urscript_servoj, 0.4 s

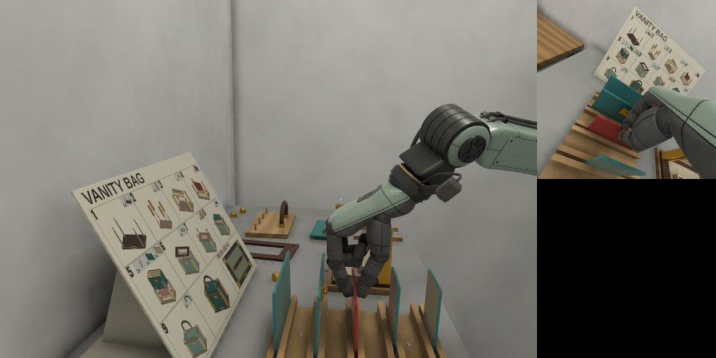R joints -34 34 65 -25 -71 43, 705 341 97, 0 0 -100, 99 -12 0, 0, tips 20 48 148, 23 66 150, 8 52 85, -13 48 76. Torso joints 728. Base. Camera 724 942 373, 18 -97 -18, -98 -19 -1
servoj([-0.5922, 0.5959, 1.1414, -0.4317, -1.2463, 0.7519])
rq_move(255)
set_thumb([0.020, 0.048, 0.148])
set_index([0.023, 0.066, 0.150])
set_middle([0.008, 0.052, 0.085])
set_ring([-0.013, 0.048, 0.076])
set_torso([0.728])
set_base([0.000, 0.000, 0.0000])

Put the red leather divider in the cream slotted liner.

servoj([-0.5441, 0.5556, 1.3653, -0.3972, -1.3925, 0.6313])
set_thumb([0.021, 0.062, 0.144])
set_index([0.025, 0.052, 0.145])
set_middle([0.008, 0.052, 0.079])
set_ring([-0.013, 0.049, 0.070])
set_base([0.000, 0.000, 0.0002])
